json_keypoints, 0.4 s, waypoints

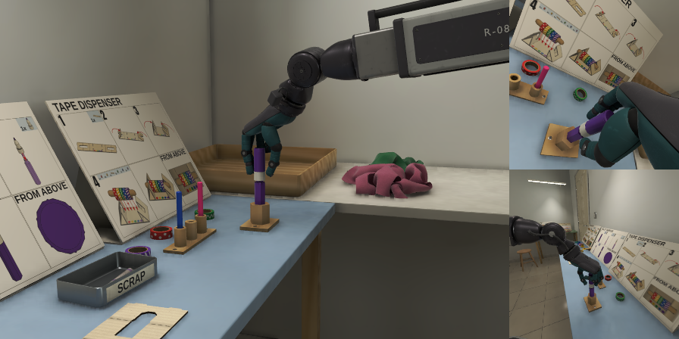R 634 -252 922, -1 0 -100, 83 -56 -1, 29, tips 15 26 122, 23 70 123, 6 69 123, -8 31 78, -18 32 70. Base. Camera 516 857 1117, 12 -98 -17, -99 -12 -1
{"arm": {"points": [636.0, -251.6, 1041.5, 613.9, -238.4, 921.8, 654.6, -265.8, 921.3], "thumb": [14.6, 25.5, 122.0], "index": [23.4, 69.7, 123.0], "middle": [6.1, 69.4, 122.9], "ring": [-8.4, 31.0, 78.1], "little": [-17.9, 32.2, 70.0]}, "base": [0.0, 0.0, 0.000]}

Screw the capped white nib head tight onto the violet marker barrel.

{"arm": {"points": [633.9, -254.0, 1041.6, 609.9, -260.6, 921.7, 657.4, -249.1, 921.5], "thumb": [14.7, 26.4, 121.8], "middle": [6.1, 69.4, 123.0], "ring": [-8.4, 30.9, 77.5], "little": [-17.6, 32.1, 71.1]}, "base": [-0.2, 0.1, 0.000]}
